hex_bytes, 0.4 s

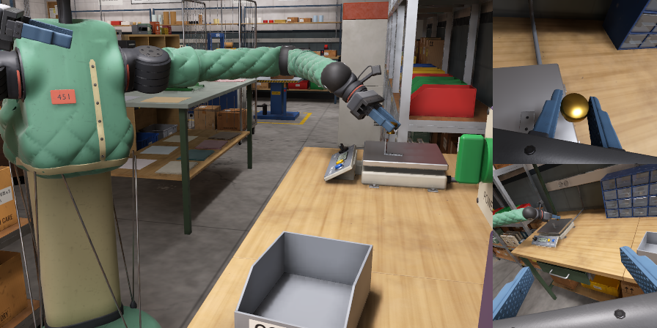R -316 0 866, 91 28 32, 31 8 -95, 110. L 386 236 1267, 64 57 -51, -61 -1 -79, 32. Camera 401, 0 26 97, 100 1 0

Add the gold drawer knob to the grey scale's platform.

8008007FF80080080000077C3B676E93F7F1729FD1
